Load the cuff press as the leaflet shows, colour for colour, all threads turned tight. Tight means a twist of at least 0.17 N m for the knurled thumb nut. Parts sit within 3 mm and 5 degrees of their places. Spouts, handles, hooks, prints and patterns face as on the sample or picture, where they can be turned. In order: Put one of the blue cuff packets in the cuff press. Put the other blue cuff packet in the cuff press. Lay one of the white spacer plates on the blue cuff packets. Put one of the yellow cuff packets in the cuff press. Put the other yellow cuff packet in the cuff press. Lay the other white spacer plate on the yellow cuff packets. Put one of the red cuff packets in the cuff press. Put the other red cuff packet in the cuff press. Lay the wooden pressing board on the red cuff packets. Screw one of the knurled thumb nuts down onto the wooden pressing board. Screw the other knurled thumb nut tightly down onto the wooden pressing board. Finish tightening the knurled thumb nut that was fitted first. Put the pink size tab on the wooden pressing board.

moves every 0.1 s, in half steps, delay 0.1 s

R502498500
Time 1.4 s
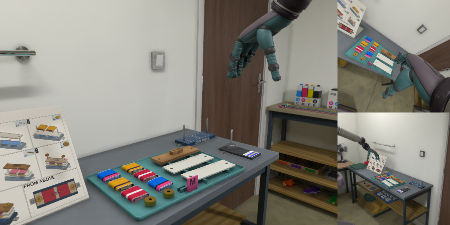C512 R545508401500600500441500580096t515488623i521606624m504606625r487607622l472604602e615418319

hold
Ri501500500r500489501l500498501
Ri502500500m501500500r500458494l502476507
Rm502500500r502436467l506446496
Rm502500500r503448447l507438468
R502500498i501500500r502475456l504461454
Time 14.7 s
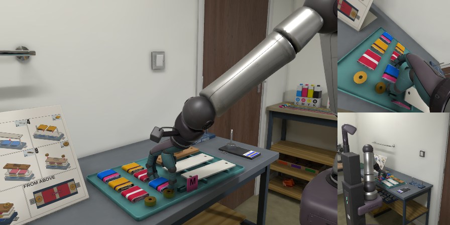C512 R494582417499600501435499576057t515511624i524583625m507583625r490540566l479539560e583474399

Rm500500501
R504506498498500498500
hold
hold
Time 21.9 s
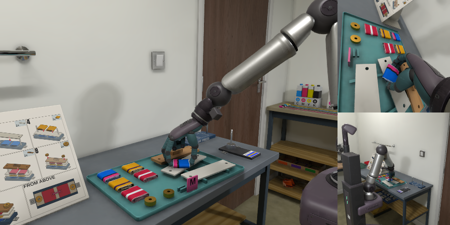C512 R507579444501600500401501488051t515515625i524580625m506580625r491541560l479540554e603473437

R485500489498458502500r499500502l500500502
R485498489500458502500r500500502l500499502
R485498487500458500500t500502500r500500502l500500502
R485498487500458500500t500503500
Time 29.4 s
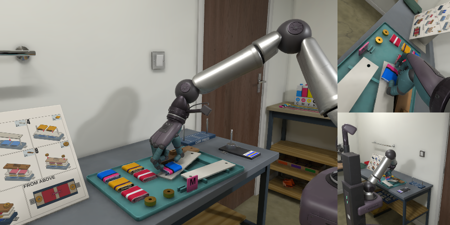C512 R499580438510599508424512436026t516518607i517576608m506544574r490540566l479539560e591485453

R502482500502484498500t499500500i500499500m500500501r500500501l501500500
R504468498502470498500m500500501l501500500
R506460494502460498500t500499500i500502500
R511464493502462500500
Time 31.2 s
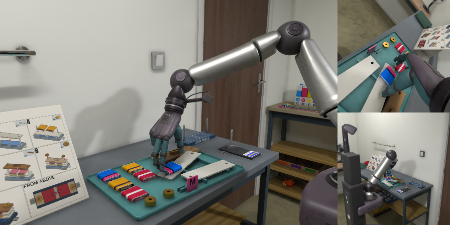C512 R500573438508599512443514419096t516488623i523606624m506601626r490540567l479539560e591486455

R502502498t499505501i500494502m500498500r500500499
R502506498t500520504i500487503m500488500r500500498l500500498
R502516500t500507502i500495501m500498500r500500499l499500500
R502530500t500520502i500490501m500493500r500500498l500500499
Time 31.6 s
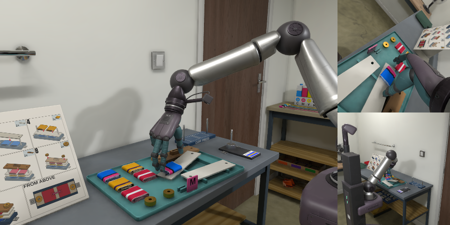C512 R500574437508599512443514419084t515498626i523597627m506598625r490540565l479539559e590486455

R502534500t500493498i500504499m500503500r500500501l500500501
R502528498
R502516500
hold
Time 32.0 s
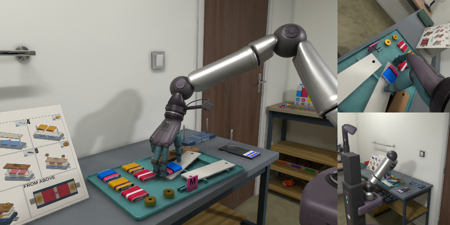C512 R500579437508599512443514419087t515497625i523599626m506599625r490540566l479539559e589488456

hold
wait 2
R502502500
R502504500498500502500
R502504500
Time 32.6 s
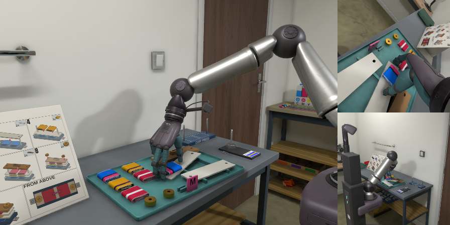C512 R500580438508599512443514419091t515494624i523600626m506600625r490540566l479539559e589488457

R502502500
R504502502500502500500
R508502505500504500500
R510502507500506500500
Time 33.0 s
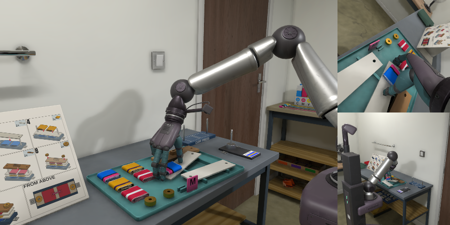C512 R500581438508599511442514420091t515494624i523600626m506600625r490540566l479539559e589488457

R512500507498506500500
R514498507498508502500
R513498509498508502500
R513496509498508502500m500499500
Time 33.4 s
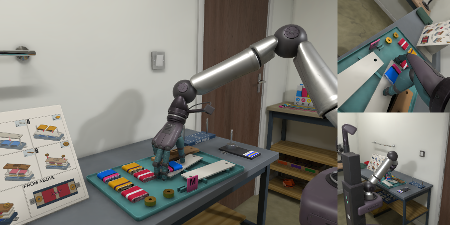C512 R502581439508599510439513422092t515494624i523600626m506601625r490540566l479539559e591487457

R513496509498508502500
R512498507496508504500
R512498507496508504500
hold
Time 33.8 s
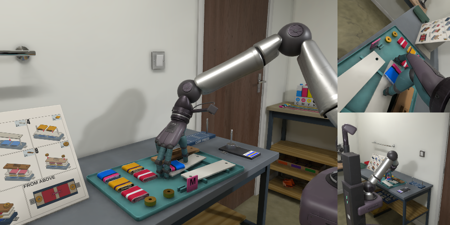C512 R504581440507599508435510425091t515494624i523600626m506600625r490540566l479539559e594486458

hold
hold
R506500502500502500500
R510500507500506500500
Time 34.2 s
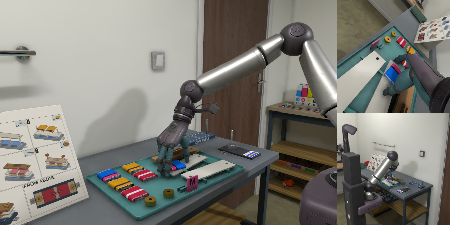C512 R504581441506600507434509426091t515493624i523600626m506600625r490540566l479539559e595486458

R515500509500508500500
R519500511500510500500
R519500511500510502500
R519500511500510502500t500500501
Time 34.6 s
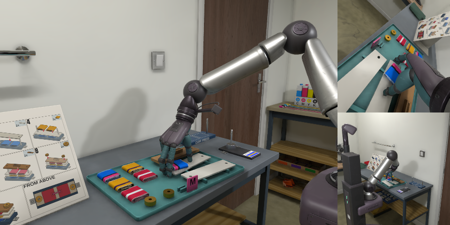C512 R507581443507600507430510430091t515494624i523600626m506600625r490540566l479539559e598484457

hold
R508500503500504500500
hold
Rt501501500
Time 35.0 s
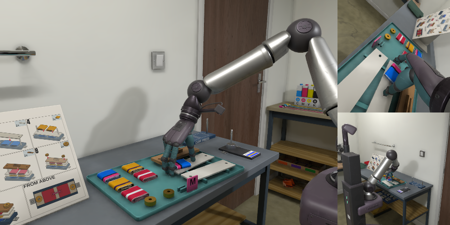C512 R509581443507600507427510432092t514493625i523600626m506600625r490540566l479539559e599484456

hold
R500498500500502500500t501505500i500495500m500494500
R494498500500512498500t501512500i500489500m500488500
R488496499502524498500t501512500m500493500
R482498497504532496500t500513500i500504500m500503500
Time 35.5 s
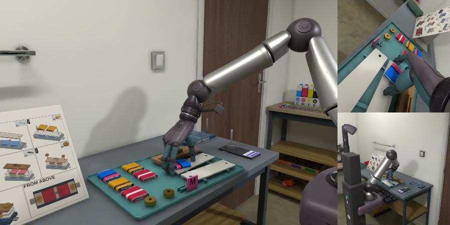C512 R508581444509599507423511437077t515500624i523592626m506592625r490540566l479539559e598483454

R480498495504534494500t500513500
R482498493504528494500t500513500
R486498493504520494500t501508500i500495500m500494500
R490500495504512496500t502523497i500484501m500483499r500500498l500501498
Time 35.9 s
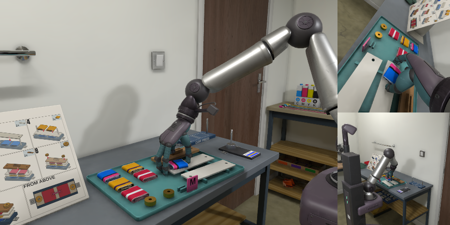C512 R505581443513599507414515451072t515512624i523599626m506598625r490540566l479539559e595480448

R492500495502506496500t503537491i499476500m500475497r500500497l501500497
R494500496502502496500t503540488i499478499m500476496
R494502496t504537485i499477496m499475494r500500497l501501497
R494502496502498498500t502521491i499476493m499477494r500500497l501501498
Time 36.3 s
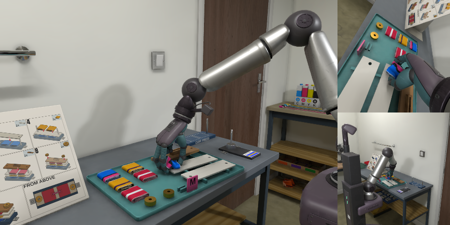C512 R503581442517598508413519454015t517545617i523575626m506574623r490540563l479539557e592480446

R494498496502500496500t500507499i499484496m500486498l500500498
R494498496502500496500t498499503i500491499m500492500r500500497l500500498
R494500496502500494500t498494504i500497500m500498500l500500498
R496502496504500494500t497491503i500502500m500504501r500501497l500501498
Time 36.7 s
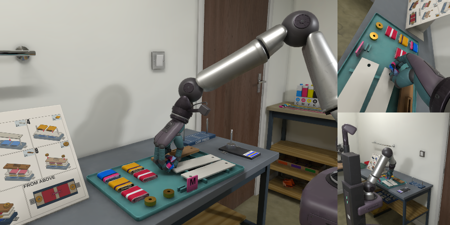C512 R502580441519598510413521455012t517541621i523569624m506567623r490540560l479540554e590480445

R496502498t498486503i500507501m501508502r500501497l500501498
R498502498502500496500m501507502r500502499l500501500
Rt500483502m500505501r500501503l500500502
Rr500500505l500499504
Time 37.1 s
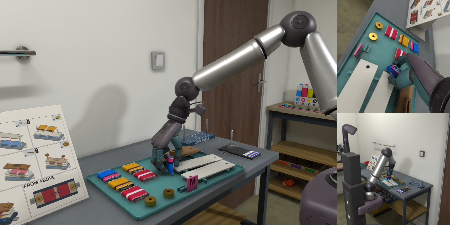C512 R501581441522597512414525455034t515526624i523576625m507575625r490542558l478541553e588480444

Rt500491500r500499505l500499504
Rt500496500m500501500
Rr500500502l500500502
Rr500500502l500500502
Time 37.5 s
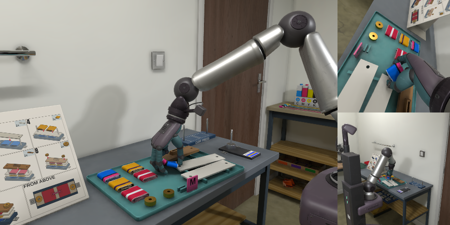C512 R501581441522597512414525455044t515517624i523576626m506576625r490541563l478540557e588480444

hold
Rr499500502
Rl501500501
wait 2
Rl500499501
Rt500507500i500493500m500493500
R502490500502500496500t500512500i500488500m500488500
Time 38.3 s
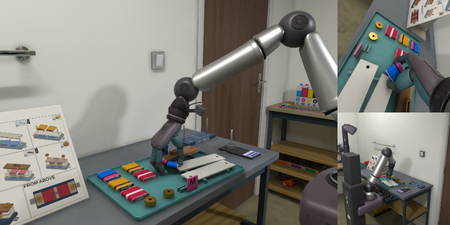C512 R501581441522597512414525455042t515518624i523575626m506575625r490541566l478539560e588480444

R500484498505500490500t500512500i500488500m500488500
R500478498507500484500i500487500m500488500
R498476498509500483500t500500499i500499499m500500499
R500476500511500481500t501504499i500499499m500501499r500500499l501500498
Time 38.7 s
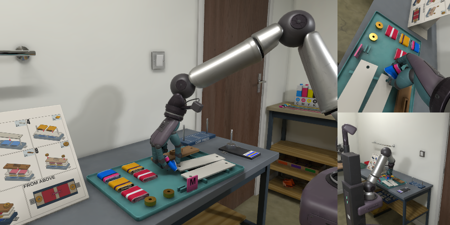C512 R501578441529594515417533456021t514526625i524563626m506562626r490541566l478539560e586480441

R500478500511500481500t502510497i499499498m500501498r500500497
R500482498509500483500i499497499m500498499l501501497
R500486498509500485500t502510498i499493499m500495499r500500497
R498492498507500488500t501508498i499493498r500500497l501501497
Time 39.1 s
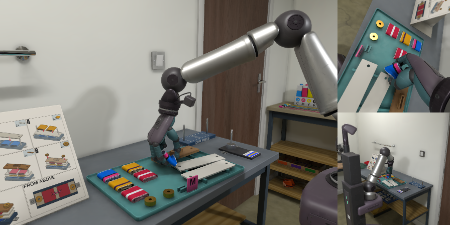C512 R501574441540589521421545458019t515530623i523565625m506564624r490541563l479540557e582481439

R498498498505500492500
R498500498t501510498i499493498m500496499r500500497l500500498
R498500498i500495499r500501497l500500498
Rl500500498
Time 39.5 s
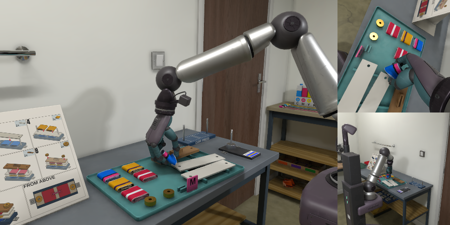C512 R500574440543588522422548459018t515529624i523563625m507563624r490541559l479540554e580482438

hold
Rr500501498l500501498
hold
hold
R504478502500502502500t502510497m499495498r500501499l500501499
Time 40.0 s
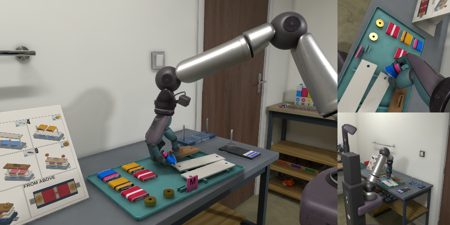C512 R500574440543588522422548459018t515529624i524563625m507563625r490542557l478541552e579482438

R503456508498508504500
R506430523497518508500
R511414537495528512500
R516408551495536514500
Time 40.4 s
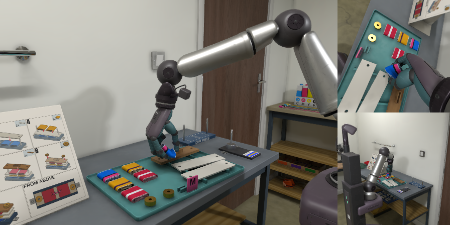C512 R500566442542589519419546464018t515529624i524563625m506562624r490543556l478542551e585479437

R520408564495538516500
R523414576495540518500
R526418586497540518500
R531422596497540518500
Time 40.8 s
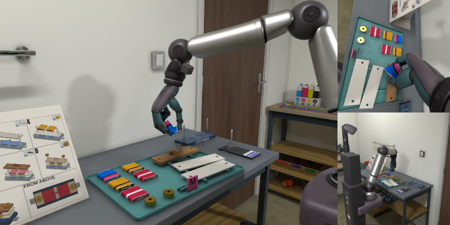C512 R503551454535593507408536484018t515529624i524563625m506562624r490543556l478542551e594474435

R533426603499540518500
R535434609501542518500
R534446611501542518500
R534462615503540518500
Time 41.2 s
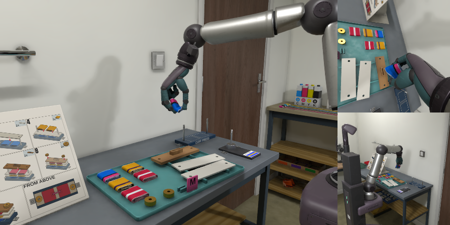C512 R508538472525597498404525507018t515529624i524563625m506562624r490543556l478542551e601472434

R536476617505540518500
R536492621505540516500
R536504621507540517500
R536520619507540517500
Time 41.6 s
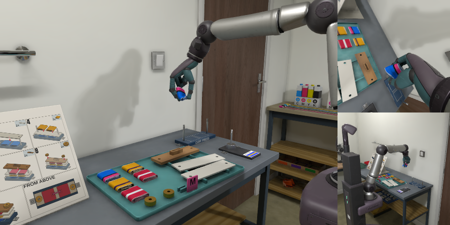C512 R514535496512599495407513535018t515529624i524563625m506562624r490543556l478542551e603472436

R534530611509540517500
R531546598509540517500
R528560586511540515500
R523574570511538515500
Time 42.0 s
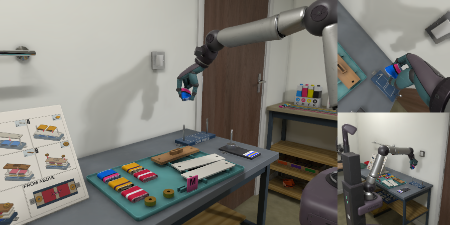C512 R519541512503600498416503555018t515529624i524563625m506562624r490543556l478542551e604473439

R518578555511534513500
R511570537509526509500
R509554521508518505500
R505532510504510502500
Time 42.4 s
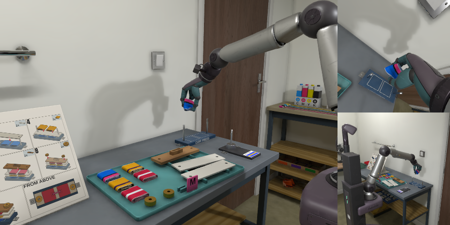C512 R521554522496600504429495570018t515529624i524563625m506562624r490543556l478542551e601475441

hold
hold
hold
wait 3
R500516498502500502500
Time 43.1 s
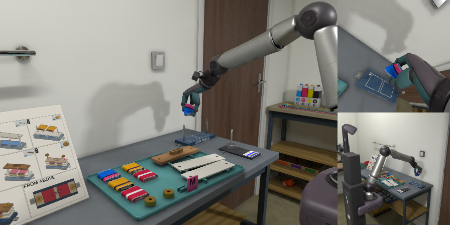C512 R522557523495600505431493572018t515529624i524563625m506562624r490543556l478542551e600475441

R498538496504500504500
R497568492508500507500
R495584492509500509500
R498588494509500509500
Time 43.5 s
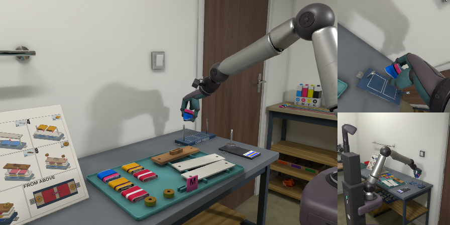C512 R521567523492599509431488572018t515529624i524563625m506562624r490543556l478542551e599476443

R500578496507500509500
R502556496
R502536498504500504500
hold
